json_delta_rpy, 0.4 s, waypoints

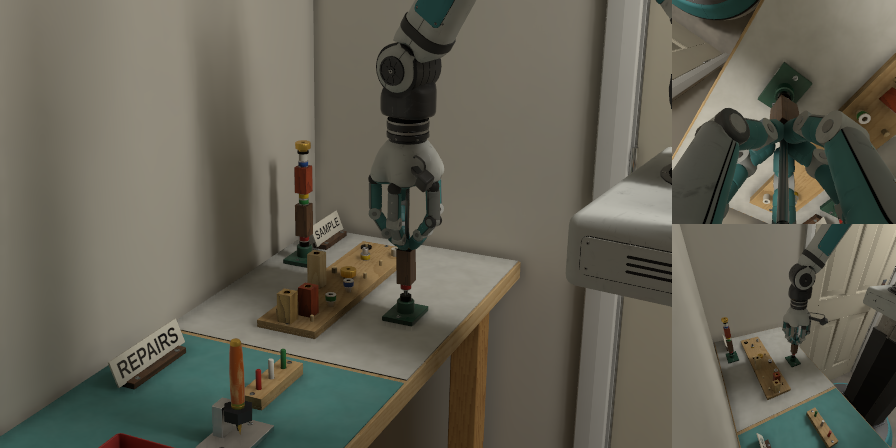R 512 -62 121, 0 -1 -100, 98 -19 0, 9, tips 0 -12 145, 11 -4 144, 6 9 144, -8 12 146, -14 -5 146. Camera -236 1257 683, 52 -79 -34, -84 -55 0

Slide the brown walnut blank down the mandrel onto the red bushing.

{"arm": {"position": {"x": -0.2, "y": 0.9, "z": -5.7}, "rotation": {"roll": 0.1, "pitch": 0.1, "yaw": 0.6}, "grip": 0.00, "thumb": {"thumb_x": 0.0, "thumb_y": 1.0, "thumb_z": -0.3}, "index": {"index_x": -0.5, "index_y": 0.5, "index_z": -0.5}, "middle": {"middle_x": 0.4, "middle_y": -0.6, "middle_z": -0.6}, "ring": {"ring_x": 2.8, "ring_y": -3.8, "ring_z": -2.6}, "little": {"little_x": 3.9, "little_y": 2.3, "little_z": -2.5}}}
